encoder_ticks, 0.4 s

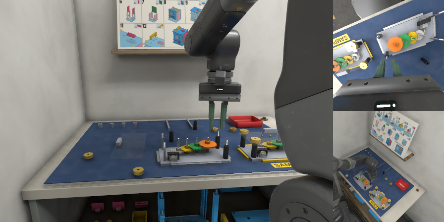R joints -32 19 99 0 62 26, 426 148 886, 0 0 -100, -10 99 0, 19. Torso joints 319. Base. Camera -165 143 1074, 94 25 -25, 26 -97 0
1690,2267,3170,2049,2754,2338,19,319,0,0,2048

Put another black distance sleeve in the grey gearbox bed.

1695,2395,2987,2049,2811,2246,26,319,0,0,2048
